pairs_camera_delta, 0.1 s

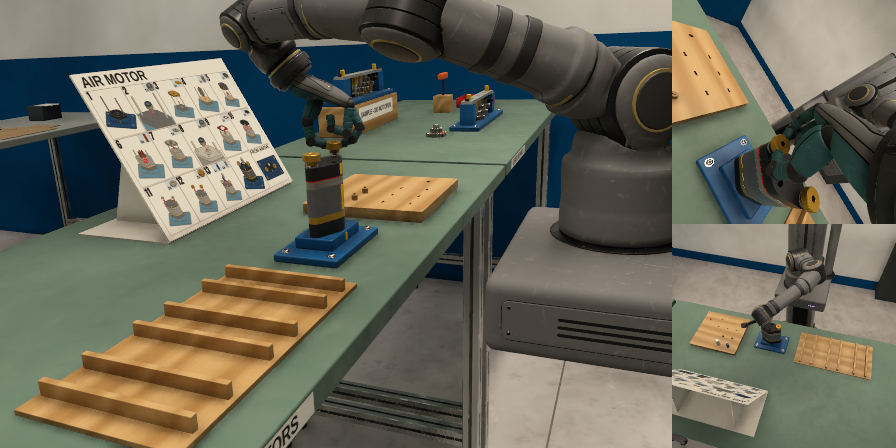R -1 -111 947, 8 96 28, 99 -5 -11, 11, tips 14 22 91, 15 54 92, 6 37 53. Base. Camera 306, -5 -96 -29

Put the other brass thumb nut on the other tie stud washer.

position x=+0 y=+0 z=-1 rotation rx=+0.0 ry=-1.5 rz=+0.5 grip=-11 thumb thumb_x=+0 thumb_y=+3 thumb_z=-1 index index_x=+0 index_y=-5 index_z=-1 middle middle_x=+0 middle_y=+0 middle_z=+0
